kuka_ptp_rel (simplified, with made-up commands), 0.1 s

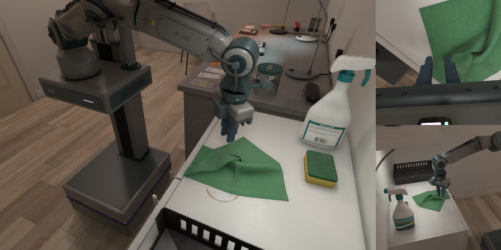R joints -64 66 36 51 -31 74 -46, 181 667 863, -6 -4 -100, 66 75 -7, 20. Torso joints 491. Camera 666 776 1255, -73 -35 -59, -43 91 -1

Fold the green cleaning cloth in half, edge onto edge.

PTP_REL {A1 -1.16, A2 0.52, A3 0.17, A4 -0.66, A5 -1.06, A6 -0.19, A7 -2.76}
